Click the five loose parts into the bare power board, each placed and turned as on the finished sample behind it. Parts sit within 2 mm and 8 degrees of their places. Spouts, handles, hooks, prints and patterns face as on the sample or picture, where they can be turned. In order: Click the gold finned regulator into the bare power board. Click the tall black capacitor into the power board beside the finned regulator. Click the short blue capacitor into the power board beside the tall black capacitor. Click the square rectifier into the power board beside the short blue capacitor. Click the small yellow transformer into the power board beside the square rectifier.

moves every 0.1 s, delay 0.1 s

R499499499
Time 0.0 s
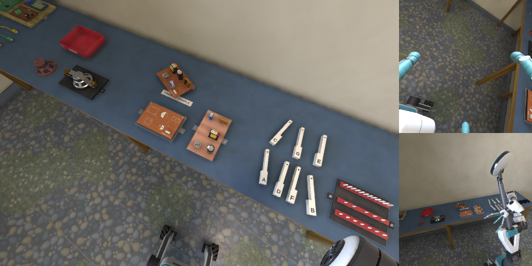C568 R437600205440573533546498589175t500404700i583548700m417548700e556572222

R498498499
R498495498e505497496
R498490497501500500500e507491491
R498483496e509486487
R498479496501500499500e509483486
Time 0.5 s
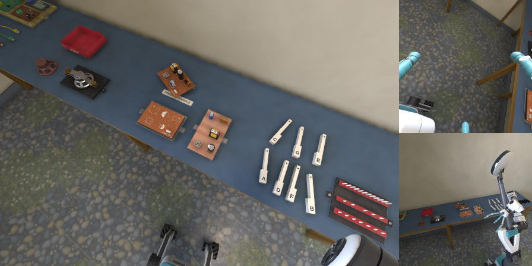C568 R437601206440573533546498589175t500404700i583548700m417548700e558572222

R496473493502500499500e504476483
R492466483505500498500e498465476
R490463476506500498500e494460472
R491467475506500498500e494461473
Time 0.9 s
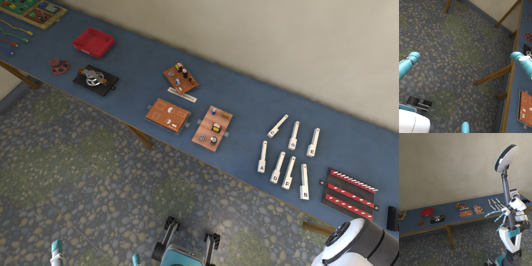C568 R441603216441573535546495589175t500404700i583548700m417548700e562575228

R491468477506500498500e494462474
R491469477506500498500e494462474
R491469477506500498500e494462473
R491470477506500498500e494463474
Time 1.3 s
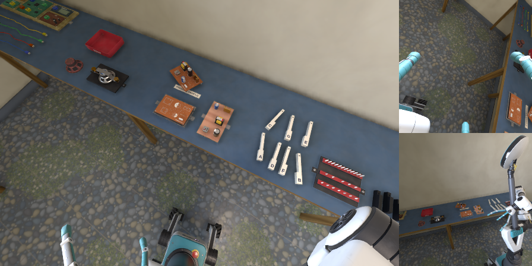C568 R444605225443571541545485588175t500404700i583548700m417548700e564571233

R491470478506500498500e494463474
R491469478506500498500e494463473
R491471479505500498500e494465475
R492471479505500498500e495466475
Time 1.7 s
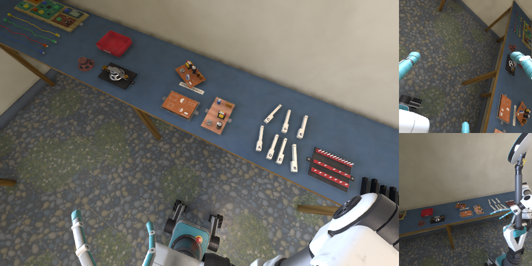C568 R446607231444569546545479587175t500404700i583548700m417548700e566572239

R492472481505500498500e495467477
R492471480505500498500e495467477
R492473481504500498500e495468478
R493473482504500499500e496469479
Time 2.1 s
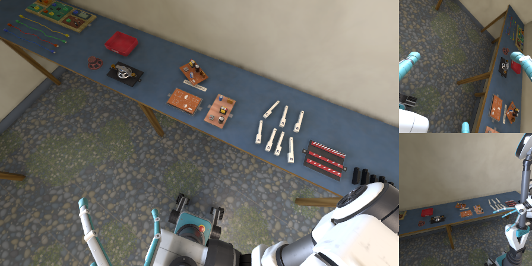C568 R448608238446568550544472585175t500404700i583548700m417548700e567570243

R493473483504500499500e496469479
R493473483504500499500e496469479
R493474483504500498500e496469480
R493474484504500498500e496469480
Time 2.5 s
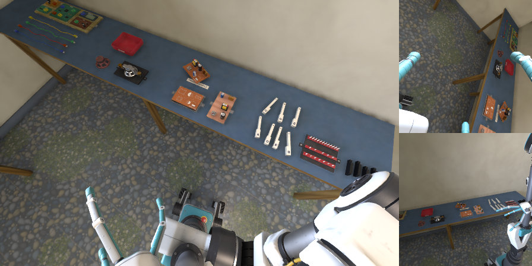C568 R450609245447566554544467584175t500404700i583548700m417548700e569567247

R493474485504500499500e496470481
R494475486503500499500e497471482
R494475486503500499500e497471483
R494474487503500499500e497471484
